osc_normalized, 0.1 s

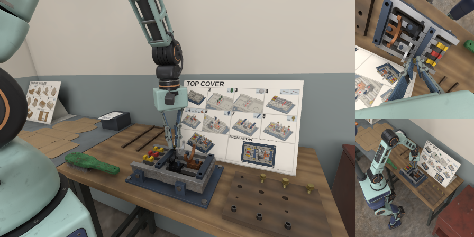R 435 75 81, -1 0 -100, -86 51 0, 12. Base. Camera 53 -311 360, 68 64 -34, 67 -74 -6

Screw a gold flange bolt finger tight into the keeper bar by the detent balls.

[0.000, 0.000, 0.000, -0.005, 0.004, -0.332, 1.00, 0.000, 0.000, 0.000]
